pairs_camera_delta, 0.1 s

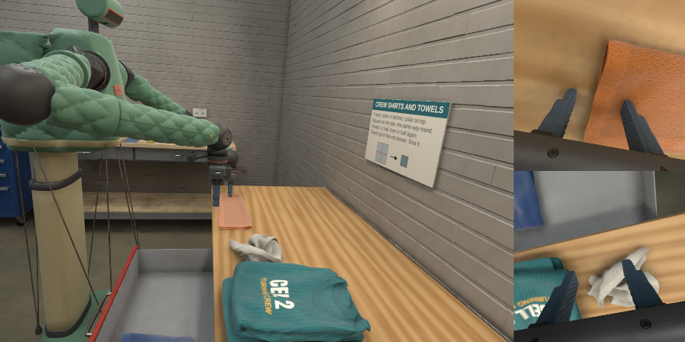R -136 94 1021, -7 97 25, -15 -25 96, 55. L -155 131 1771, -5 99 11, 15 11 -98, 55. Base. Camera 1387, 7 -97 -24

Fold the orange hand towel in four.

R: position x=+0 y=+0 z=+0 | L: position x=-1 y=+4 z=-1 rotation rx=+0.1 ry=-0.5 rz=-0.1 grip=-9 | base forward=+0 left=+0 turn_left=+0.0
